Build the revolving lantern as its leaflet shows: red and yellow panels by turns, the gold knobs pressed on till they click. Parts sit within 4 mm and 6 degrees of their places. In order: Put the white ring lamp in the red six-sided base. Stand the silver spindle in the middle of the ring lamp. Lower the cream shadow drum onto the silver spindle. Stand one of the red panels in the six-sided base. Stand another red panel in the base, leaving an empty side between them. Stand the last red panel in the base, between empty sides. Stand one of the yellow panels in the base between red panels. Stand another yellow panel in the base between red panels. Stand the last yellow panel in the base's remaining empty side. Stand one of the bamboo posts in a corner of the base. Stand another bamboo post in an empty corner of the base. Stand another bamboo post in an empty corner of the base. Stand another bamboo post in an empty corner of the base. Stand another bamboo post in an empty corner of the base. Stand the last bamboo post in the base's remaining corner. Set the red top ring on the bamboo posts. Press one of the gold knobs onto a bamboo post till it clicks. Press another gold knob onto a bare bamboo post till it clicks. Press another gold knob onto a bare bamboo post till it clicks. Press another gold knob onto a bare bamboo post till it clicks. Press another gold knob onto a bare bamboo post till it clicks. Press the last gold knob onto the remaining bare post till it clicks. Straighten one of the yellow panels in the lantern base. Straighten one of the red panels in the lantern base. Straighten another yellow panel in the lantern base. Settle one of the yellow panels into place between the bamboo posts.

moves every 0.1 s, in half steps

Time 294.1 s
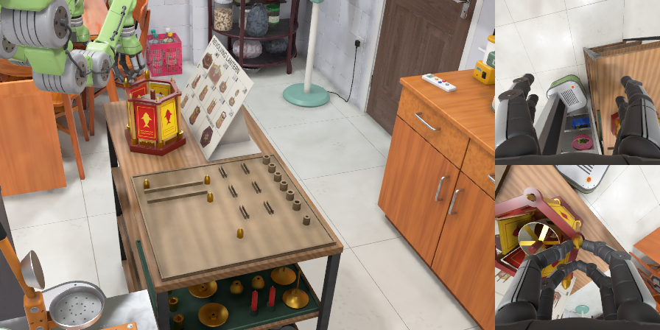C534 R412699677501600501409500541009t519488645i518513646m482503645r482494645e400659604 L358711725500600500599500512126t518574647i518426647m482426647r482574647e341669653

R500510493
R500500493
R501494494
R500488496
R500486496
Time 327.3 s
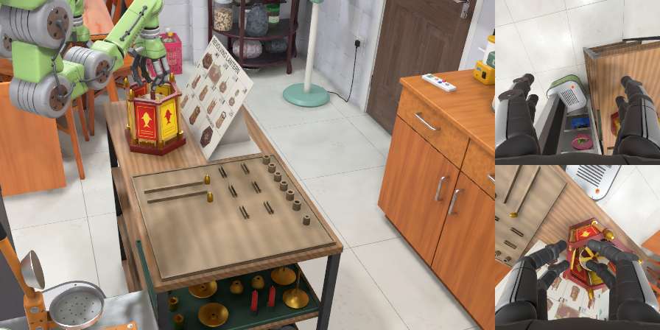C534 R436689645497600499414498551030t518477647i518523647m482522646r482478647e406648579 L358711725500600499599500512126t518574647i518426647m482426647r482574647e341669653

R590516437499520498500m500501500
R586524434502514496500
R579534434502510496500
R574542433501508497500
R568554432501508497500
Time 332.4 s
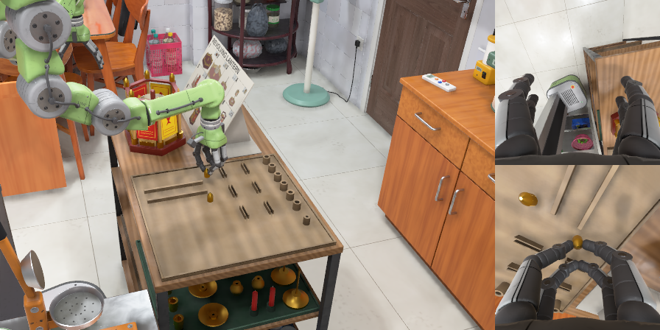C534 R482738610502600501423501564011t518488646i518514646m482506646r482496646e418671565 L358711725500600500599500512126t518574647i518426647m482426647r482574647e341669653

R492434559498514504500
R488434576492518510500
R485434582490520511500
R483432582493522507500
R478426578495522503500
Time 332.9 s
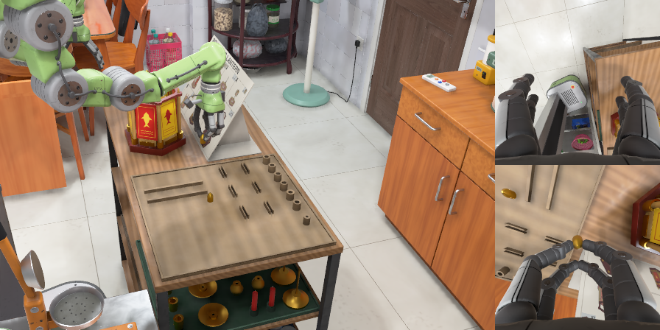C534 R478720631495600495436501577011t518488646i518514646m482507646r482496646e425661579 L358711726500600500599500512126t518574647i518426647m482426647r482574647e341669653

R473424574497522499500
R471422570502522496500
R470424568504520495500
R468426570504518495500
R463432570503518498500
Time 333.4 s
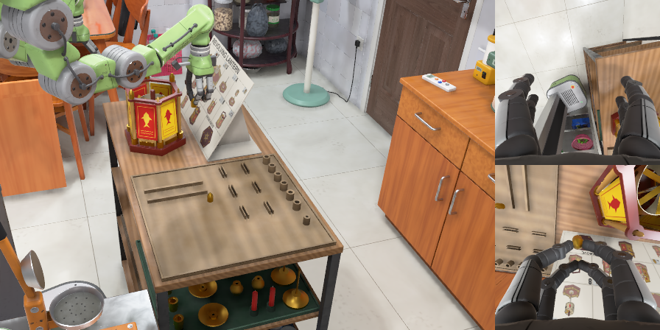C534 R470700651498600497452502588011t518488646i518514646m482507646r482496646e425651591 L358711725500600500599500512126t518574647i518426647m482426647r482574647e341669653

R454442566503518498500
R448456561502516499500
R450470548503514498500
R457482534505512497500
R474494519503508498500
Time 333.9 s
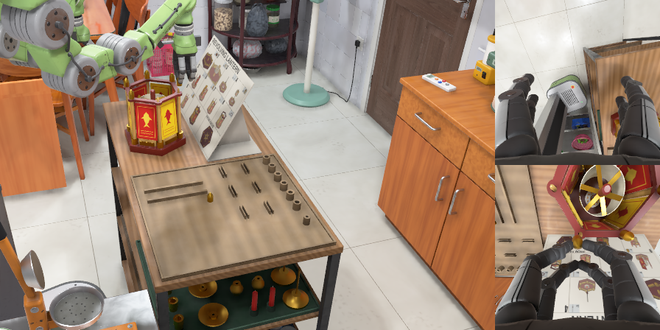C534 R458691665500600499465501594011t518488646i518514646m482507646r482496646e421646599 L358711726500600499599500512126t518574647i518426647m482426647r482574647e341669653

R489502505
R499506498503500501500
R501506497
hold
R498500497
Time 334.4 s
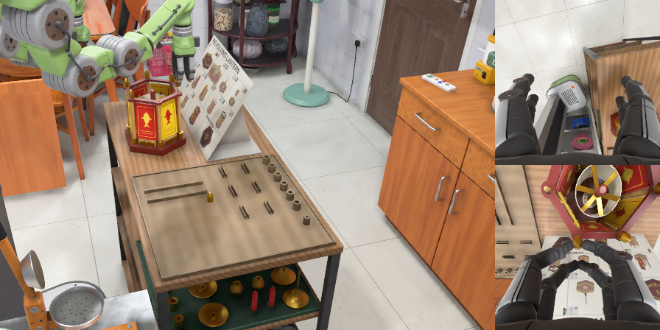C534 R457693666500600500465500594011t518488646i518514646m482507646r482496646e420647599 L358711725500600500599500512126t518574647i518426647m482426647r482574647e341669653

hold
hold
hold
R503502493504500500500
R504506491510500501500
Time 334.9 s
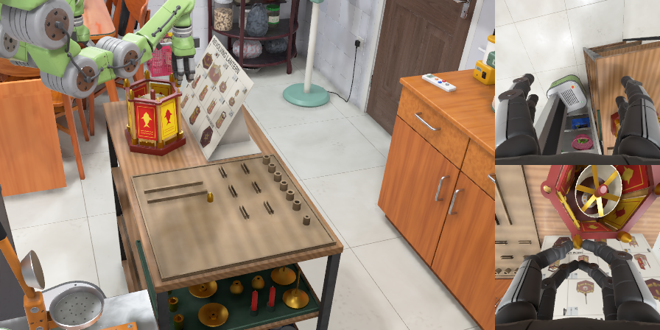C534 R457693666500600502465498594011t518488646i518514646m482507646r482496646e420648599 L358711726500600499599500512126t518574647i518426647m482426647r482574647e341669653

R500512493
R499516494
R498518497
R499518498e499502498
R501510497
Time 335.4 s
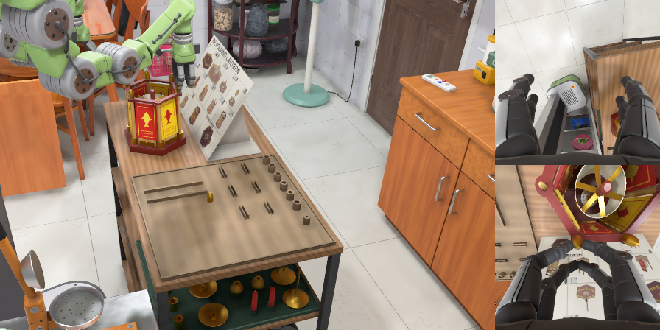C534 R457698665500600504465496594011t518488646i518514646m482507646r482496646e420651597 L358711726500600499599500512126t518574647i518426647m482426647r482574647e341669653

hold
R500498496502500499500
hold
hold
R499502498t500516493i500477489m500477488r500524486
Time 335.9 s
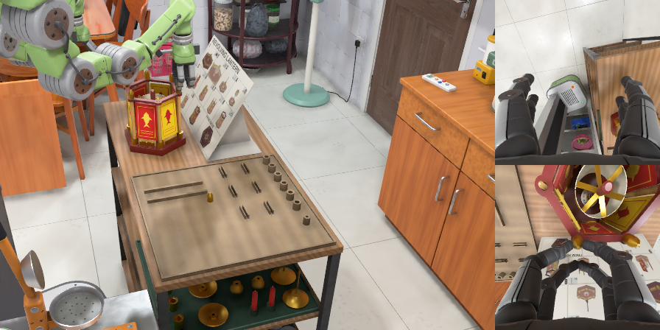C534 R457698665500600505465495594011t518488646i518514646m482507646r482496646e419652596 L358711725500600500599500512126t518574647i518426647m482426647r482574647e341669653

R499506498t500526485i500464477m500465475r500536473
R500508496t500531481i500457470m500459467r500542465
R499514494i500457470m500459467r500542464
R499520494
R499522494
